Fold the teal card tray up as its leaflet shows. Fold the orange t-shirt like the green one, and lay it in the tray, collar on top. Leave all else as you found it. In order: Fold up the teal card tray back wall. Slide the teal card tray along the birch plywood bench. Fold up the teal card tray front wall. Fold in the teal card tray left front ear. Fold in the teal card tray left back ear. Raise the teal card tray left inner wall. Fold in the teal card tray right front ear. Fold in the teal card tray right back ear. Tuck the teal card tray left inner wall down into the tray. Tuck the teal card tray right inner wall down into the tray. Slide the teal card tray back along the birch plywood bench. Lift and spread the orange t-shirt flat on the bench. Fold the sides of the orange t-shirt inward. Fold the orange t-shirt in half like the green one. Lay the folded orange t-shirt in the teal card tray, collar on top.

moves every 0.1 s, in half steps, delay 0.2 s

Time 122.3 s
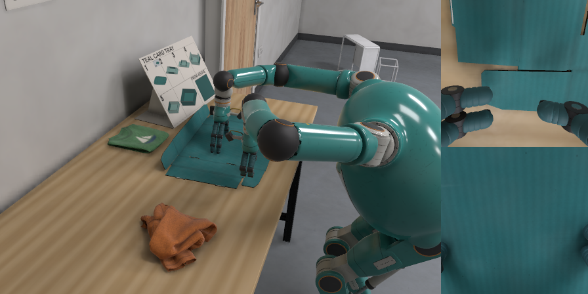C529 R509687592500600499471499404126t500425646i512574647m488574646e566637642 L533681532503600508529491595037t500528630i512474630m488474630e538611453

R512514498 B447500499
B442500499
Rm500497502 B442500499
Ri500495502 B447500499
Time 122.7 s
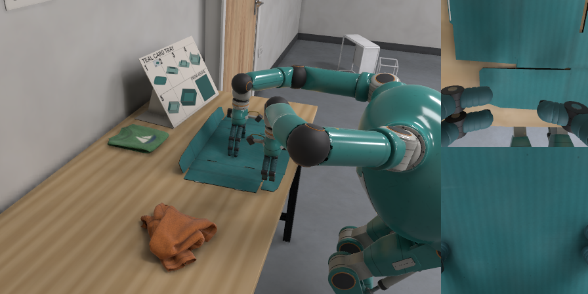C529 R528687586500600500471500404126t500426646i512575646m488575646e582637636 L552680526503600508529491595037t500528630i512474630m488474630e554611449

B455500499
Rt500504502 B467500500
Rm500496502 B481500500
hold
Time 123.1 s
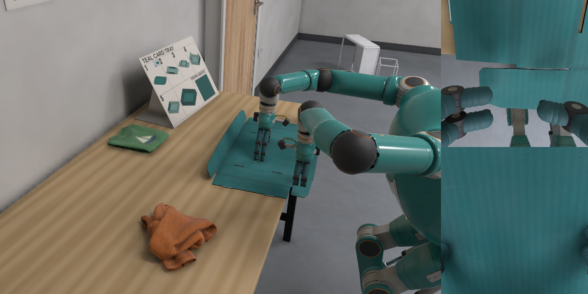C529 R550686580499600500471500404126t500427646i512575646m488575647e605637630 L573680520503600509529491595037t500528630i512474630m488474630e576611442

Ri500495502m500496501
hold
Rm500496501
Rt500503501
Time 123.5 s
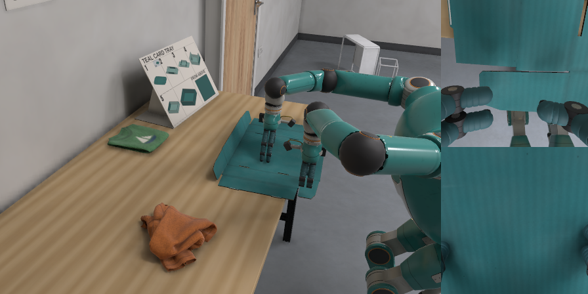C529 R553686579500600500471500404126t500426646i512574647m488575647e609637628 L575680519503600509529491595037t500528630i512474630m488474630e580610440

Rm500495501
hold
Rt500502501
hold
Rm500496502
R500502500500500500500 L500500502500494500500
R502502500500502500500 L503500508500482502500
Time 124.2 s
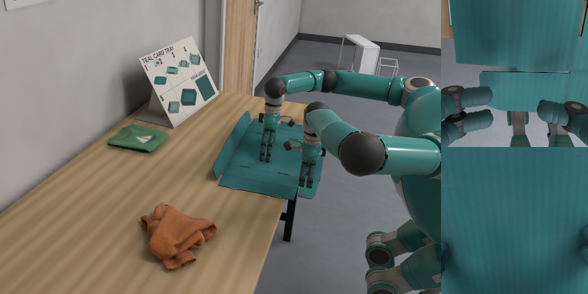C529 R553687579500600499471499404126t500426646i512574647m488573646e609637628 L575680519503600509529491595037t500528630i512474630m488474630e580611440

R504504501t500501500 L506500513502474502500
R506504499500502500500i500497500m500498501 L510500513502470502500
R506504499i500498500m500499501 L509498511501470504500
R506504499500504498500t500500499 L509498511501470504500
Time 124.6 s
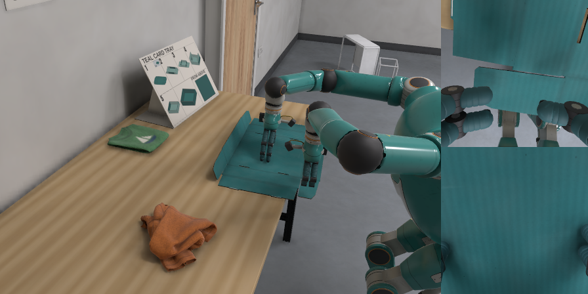C529 R553686579500600499470499405126t500426646i512572647m488572647e609637629 L576680521501600509515491598037t500528630i512474630m488474630e580610441

R508504499m500501500 L508500513501470504500
R508504497t500499500i500501500 L508500513502470502500
R506504499500502500500t500500501 L508500513502470502500
R504506501t500501501 L509500511502470502500e496488516
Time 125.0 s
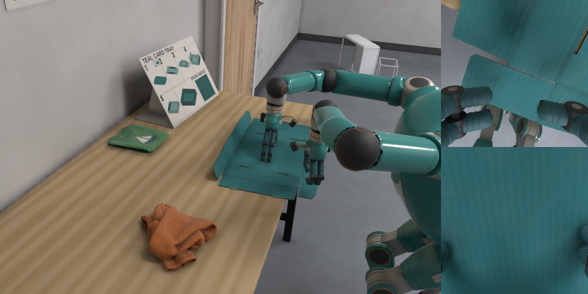C529 R555686578500600499468499405126t500426645i512571647m488573648e610637629 L578680523496599510493490599037t500528630i512474630m488474630e579609444

R500508500i500501500 L511500511502470502500
R500510500i500502499m500500499 L508498513501470504500
L509500511501470504500
Rm500501499 L508500513502470502500
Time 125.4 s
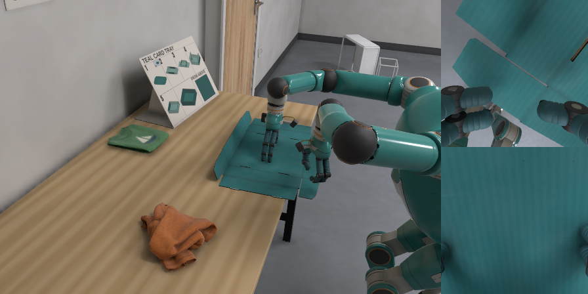C529 R555686578500600499467499406126t500426646i512572647m488573647e610637630 L580680526492599509470489595037t500528630i512474630m488474630e578607447

Ri500502500 L508498513502470502500
L508498513502470502500
Ri500503500 L509500511501470504500
L509500511501470504500
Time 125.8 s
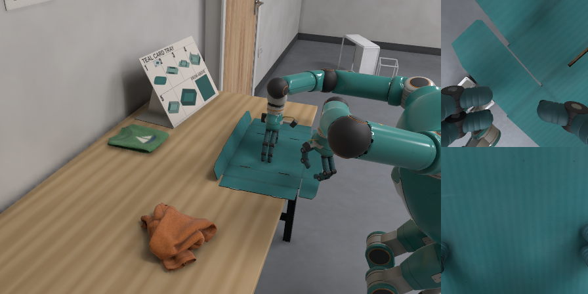C529 R555686578500600499467499406126t500426646i512573647m488574646e610637630 L582679529487599508450487585037t500528630i512474630m488474630e576606452

L508502513503470504500e495490526
Ri500502499 L510506515507472505500e497490524
L510510515511474508500
Ri500503498 L510512515513474510500
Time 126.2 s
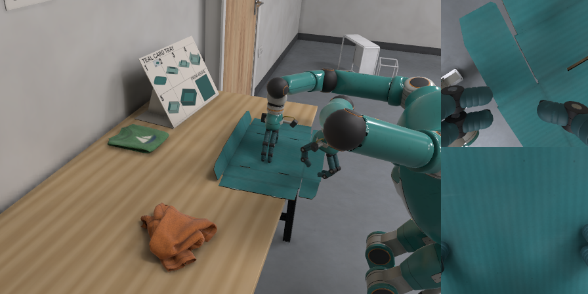C529 R555686578500600499467499406126t500426646i512574647m488574646e610637630 L584680531482598506432483572037t500528630i512474630m488474630e575605457

Rt500502501m500500501 L510510517513474512500
L512510516511474511500
L512510516513474510500
L512512518513474510500
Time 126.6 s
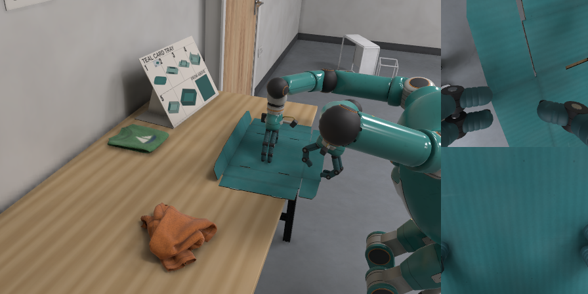C529 R555686578500600499467499406126t500426646i512575646m488574647e610637630 L587682535473596511422472555037t500528630i512473630m488474630e573605462

L515512520511478508500e501472551
Ri500499500 L517510520507486505500e531408567
Rt500501500 L505504509505488505500e567362569
L500502502505488505500e582368567
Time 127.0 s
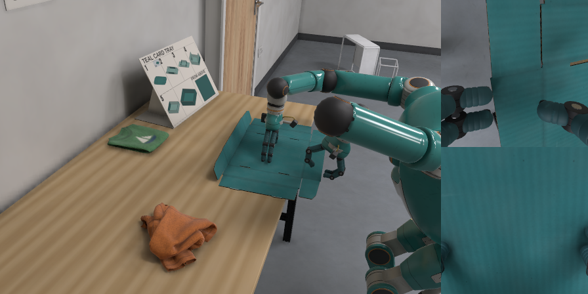C529 R555686578500600499467499406126t500426646i512576646m488574647e610637630 L590684539466593513415463538037t500528630i512473630m488474630e572603471

Ri500499501 L502502502506488503500e582398569
Rm500500499 L500504502504490503500e570426564
Ri500498501 L496508499502494502500e541464542
Rt500502501 L498514498e509496521
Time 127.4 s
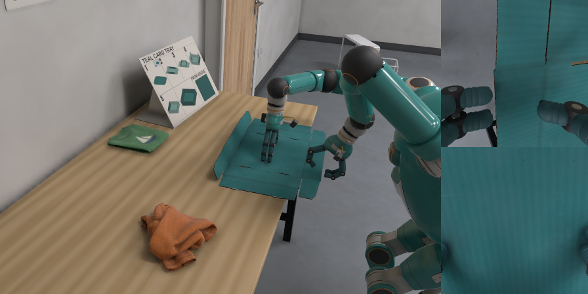C529 R555686578500600499467499406126t500426646i512575646m488574647e610637630 L590685540461591514414459530037t500528630i512473630m488474630e588577487

L498516498
Ri500498501 L500514500
hold
hold
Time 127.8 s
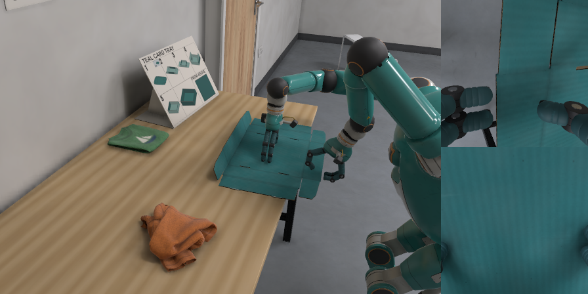C529 R555687578500600499467499406126t500425645i512575646m488574646e610637629 L590688540460591514414458528037t500528630i512473630m488474630e593573493

Rt500503501
Rt500503502 L498502500
Ri500497501m500500501 L498504502
L495512507498496498500e487514506
Rt500503501 L492516511499494496500e479524505
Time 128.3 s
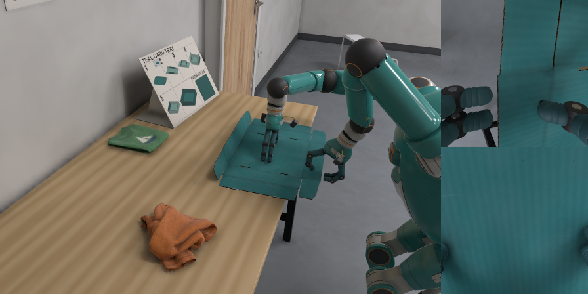C529 R555686578500600499467499406126t500426646i512575646m488574646e610637630 L590688540460591514414458528037t500528630i512473630m488474630e592574494

L493516509e478524501
L494512503e480522497
Rt500502500 L494510501e481520493
L494508503e483520494
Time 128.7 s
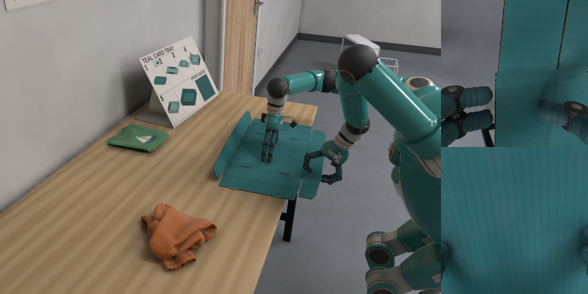C529 R555686578500600499467499406126t500426646i512574646m488574647e610637629 L589691541462592512412460526037t500528630i512473630m488474630e588578495

L491506505e485518492
Rt500501501 L489502505e485516488
L487500504e486516486
Rt500502501 L487498504e488514486
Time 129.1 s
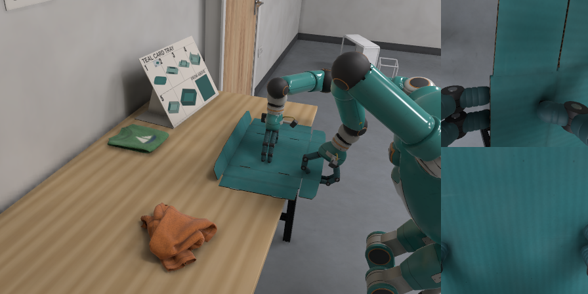C529 R555686578499600499467499406126t500426645i512574646m488574647e610637630 L588693542462592512412460526037t500528629i512473630m488474630e584582493

Rm500500499 L494494503498500498500e492510485
L499490504499500496500e494506483
L500488502499500494500e495504477
L498486502497500492500e494504473
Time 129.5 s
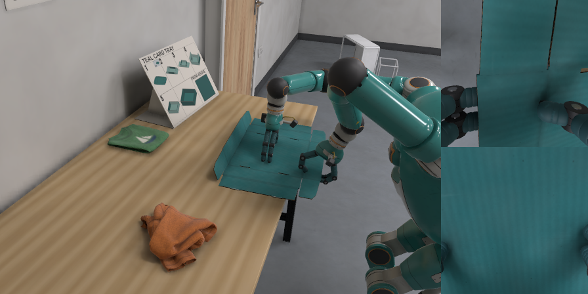C529 R555686578500600499467499406126t500425646i512574646m488574647e610637630 L586692543462592511412461526037t500528629i512473630m488474630e582585490

L496486499496500487500e496504471
L496484501496500485500e496504469
L494482503496500485500e494508471
Ri500497502m500499501 L492482503496500483500e492510469
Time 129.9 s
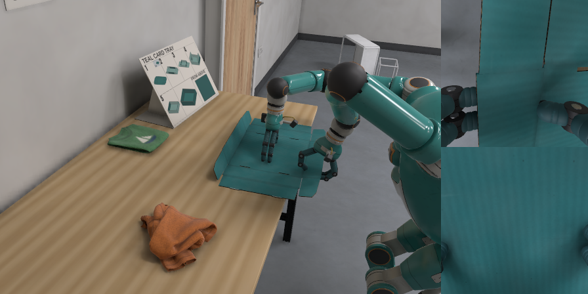C529 R555686578500600499467499406126t500425646i512574646m488574646e610637629 L585689543469595509409468527039t500528629i512472631m488472631e581586485

L490482503494500481500i500502499e492514473
R502514500500500498500 L487482504494500481500i500503499e491516477
Rt500503501 L483482506494500481500i500504498m500504498e494512483
L481482508494500481500i500505498
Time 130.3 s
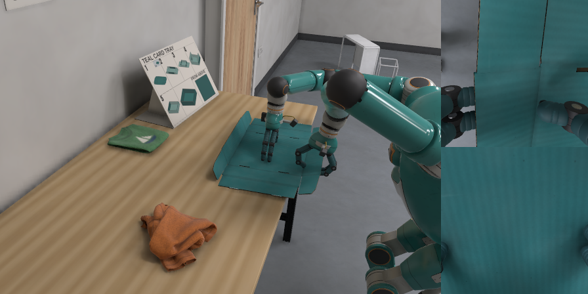C529 R555686578499600499467499406126t500425646i512575647m488574646e610637629 L584686543481598505406480528041t500528629i512470632m488471632e579589479

Ri500496501 L479484509496500481500i500506498m500505498
L476484511496500481500m500506498
L474486511496500483500i500507497
R504512501t500503502 L474488511496500487500i500507497m500507497
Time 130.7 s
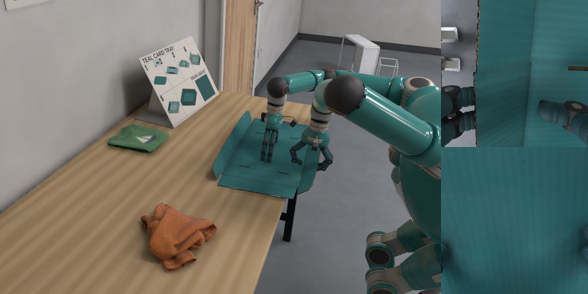C529 R555686578499600499467499406126t500426645i512574647m488574647e610637629 L581683544495600502404494529041t500528629i512470632m488470632e577592476

Rt500504502 L472492510497498490500i500507497m500507497
L472494510497498490500
L470496510497500492500
L470498510i500505498m500505498
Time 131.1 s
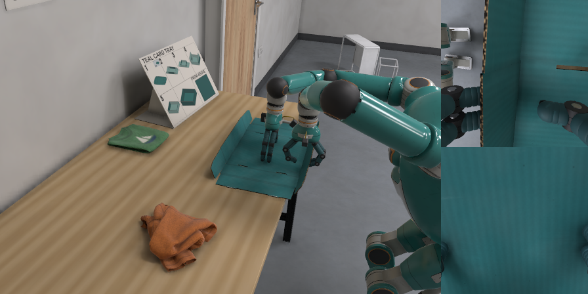C529 R555686578499600499467499406126t500425646i512573647m488574647e610637630 L577681545504600499404504529038t500528629i512473630m488473631e576595476

L472500510499500496500
Rt500503501 L474506511
Ri500498500 L477508509i500503499
Ri500499500 L477510507i500502500
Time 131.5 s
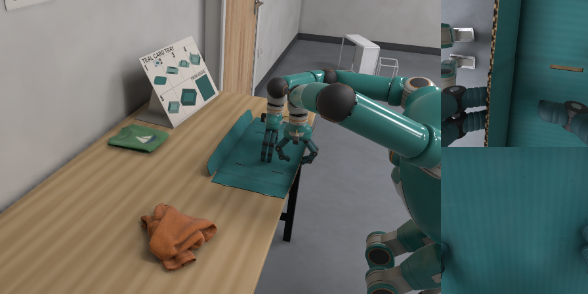C529 R555686578500600499467499406126t500426646i512573647m488574647e610637629 L571681547509600498405509529036t500528630i512475629m488474630e574597478

Rt500502501 L477514507i500501500
L479516505m500503500
L481514506500498502500
Ri500500501 L483512504499498504500i500500501m500502501e501498508
